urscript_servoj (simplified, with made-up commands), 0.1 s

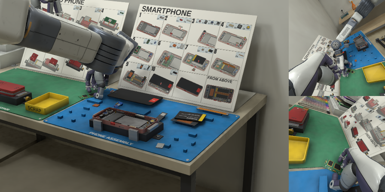R joints 61 25 -67 43 102 -56 -43, 678 -164 -4, -19 18 -97, 67 74 1, 22, tips 17 21 106, 17 73 108, 7 44 74, -10 41 66, -22 39 59. L joints 75 5 -48 44 -88 81 123, 664 -38 227, -5 -20 -98, -3 98 -20, 0, tips 14 -39 123, 21 -48 125, 4 -49 124, -12 -51 122, -28 -53 110. Torso joints 725. Base. Camera -652 -806 561, 88 31 -36, 32 -95 -1
right: servoj([1.0678, 0.4308, -1.1663, 0.7440, 1.7778, -0.9833, -0.7471])
right: rq_move(196)
right: set_thumb([0.017, 0.021, 0.106])
right: set_index([0.017, 0.073, 0.108])
right: set_middle([0.007, 0.044, 0.074])
right: set_ring([-0.010, 0.041, 0.066])
right: set_little([-0.022, 0.039, 0.059])
left: servoj([1.3132, 0.0793, -0.8400, 0.7600, -1.5329, 1.4149, 2.1392])
left: rq_move(255)
left: set_thumb([0.014, -0.039, 0.123])
left: set_index([0.021, -0.048, 0.125])
left: set_middle([0.004, -0.049, 0.124])
left: set_ring([-0.012, -0.051, 0.122])
left: set_little([-0.028, -0.053, 0.110])
set_torso([0.725])
set_base([0.000, 0.000, 0.0000])

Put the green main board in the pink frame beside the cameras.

right: servoj([1.0676, 0.4298, -1.1661, 0.7415, 1.7775, -0.9829, -0.7487])
right: rq_move(209)
right: set_thumb([0.018, 0.026, 0.106])
right: set_index([0.018, 0.068, 0.108])
right: set_ring([-0.010, 0.041, 0.065])
right: set_little([-0.021, 0.039, 0.060])
left: servoj([1.3137, 0.0787, -0.8400, 0.7581, -1.5327, 1.4150, 2.1382])
left: set_thumb([0.014, -0.042, 0.122])
left: set_index([0.022, -0.050, 0.125])
left: set_little([-0.028, -0.052, 0.110])
set_base([0.000, 0.000, -0.0002])
